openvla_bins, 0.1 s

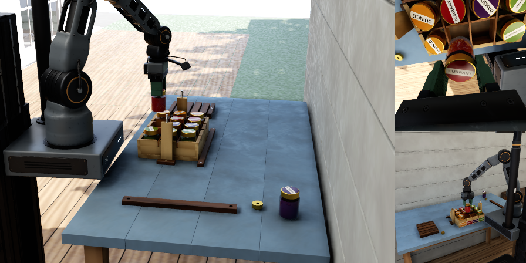R -134 -143 1851, -1 94 34, -14 34 -93, 47. Base. Camera 1492, 1 -94 -34

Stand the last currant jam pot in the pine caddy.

128 129 129 128 128 128 102 128 128 128
